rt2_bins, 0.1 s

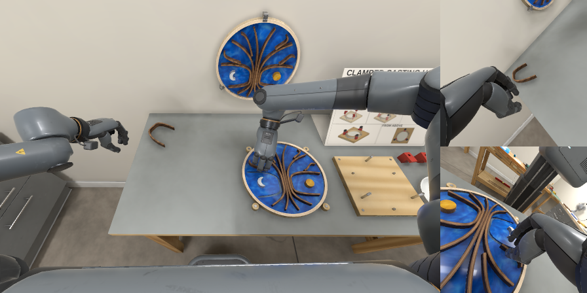R 450 -164 55, -6 1 -100, -95 31 6, 16, tips 17 31 124, 25 63 125, 6 63 125, -13 40 66. L 482 328 134, 0 0 -100, -97 26 0, 15, tips 17 -31 124, 25 -62 125, 6 -62 124, -13 -41 67. Base. Camera 124 -1 605, 59 -1 -81, -2 -100 0

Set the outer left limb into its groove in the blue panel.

0 127 128 134 128 128 126 213 128 128 128 128 128 128 128 128 128 128 128 128 132 126 127 128 128 128 213 128 128 128 128 128 128 128 128 128 128 128 128 128 128 128
